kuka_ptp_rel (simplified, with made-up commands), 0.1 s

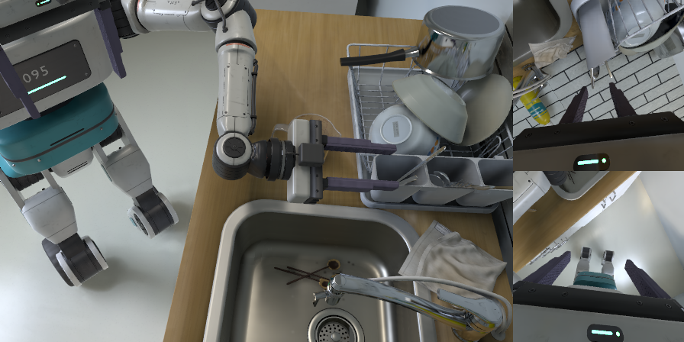R joints 158 -9 -130 51 -12 108 -134, 372 21 426, 0 0 -100, 0 -100 0, 128. L joints 112 21 -121 70 -144 90 83, 722 364 303, 61 78 -13, -71 61 35, 51. Torso joints 207. Camera 917 -77 869, -46 38 -80, 63 78 1

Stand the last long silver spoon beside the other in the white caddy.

R: PTP_REL {A1 -0.09, A2 -0.04, A3 -0.02, A4 -0.11, A5 -0.02, A6 0.04, A7 -0.03}
L: PTP_REL {A1 1.33, A2 -0.90, A3 3.01, A4 -1.47, A5 4.79, A6 1.54, A7 -3.37}
